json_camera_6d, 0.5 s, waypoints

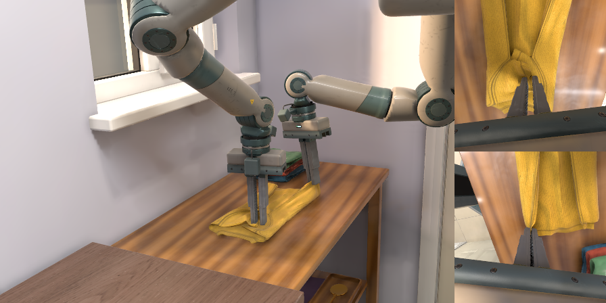R 231 75 1373, 18 96 19, -63 -4 78, 2. L 75 159 1217, 5 96 27, 94 4 -33, 10. Base. Camera 1285, -5 -96 -27
{"right": {"position": [0.231, 0.075, 1.373], "rotation": [-0.756, 0.263, -0.599, -0.629, -0.038, 0.776], "gripper": 0.002}, "left": {"position": [0.075, 0.159, 1.217], "rotation": [0.328, -0.272, 0.905, 0.943, 0.040, -0.330], "gripper": 0.010}, "base": [0.000, 0.000, 0.000]}

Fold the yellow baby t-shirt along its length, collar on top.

{"right": {"position": [0.217, 0.076, 1.388], "rotation": [-0.613, 0.281, -0.738, -0.743, 0.113, 0.660], "gripper": 0.000}, "left": {"position": [0.075, 0.160, 1.217], "rotation": [0.327, -0.272, 0.905, 0.944, 0.041, -0.329], "gripper": 0.010}, "base": [0.000, 0.000, 0.000]}
